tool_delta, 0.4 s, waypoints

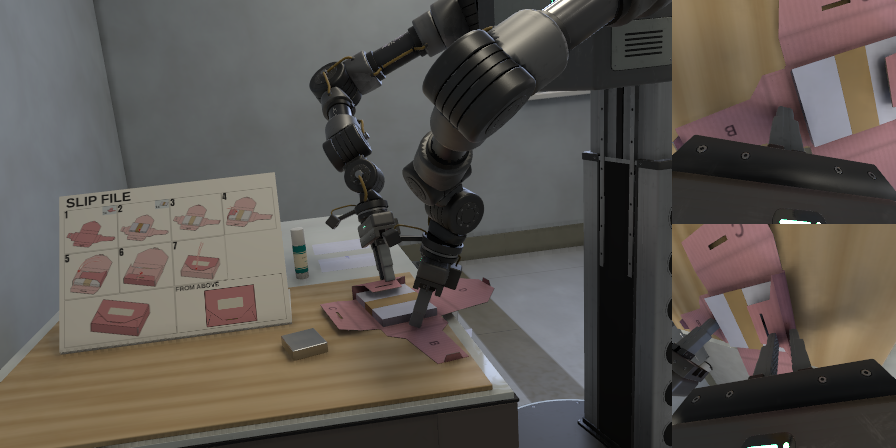R 64 385 1127, 12 91 -41, -25 42 87, 17. L 99 407 950, -34 94 8, 24 0 97, 0. Base. Camera 432, -2 23 97, 99 10 0

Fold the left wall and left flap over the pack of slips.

R500503506500500500500 L502492480500495494501 B500500500
